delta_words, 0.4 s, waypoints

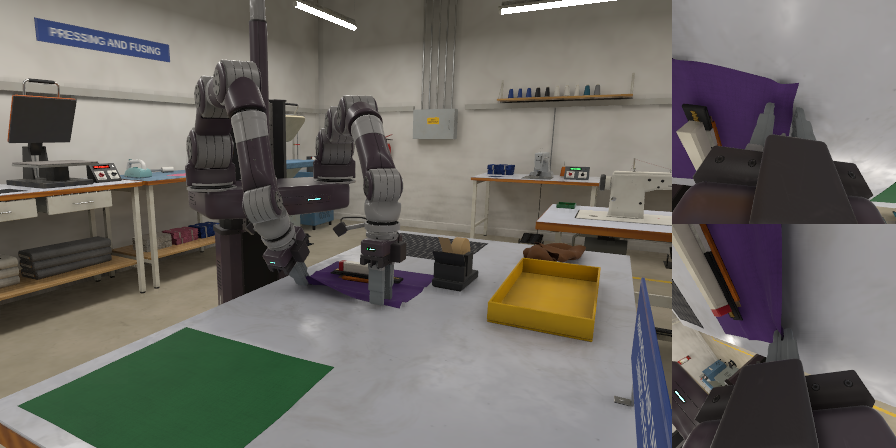R -76 313 1003, 29 82 50, -42 58 -70, 2. L 91 318 903, 0 100 2, -51 2 -86, 28. Base. Camera 1195, 0 19 98, 100 0 0

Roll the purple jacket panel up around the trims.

R right 0 tipaway 0 close 2 L down 6 near 2 tipaway 0 B500500500
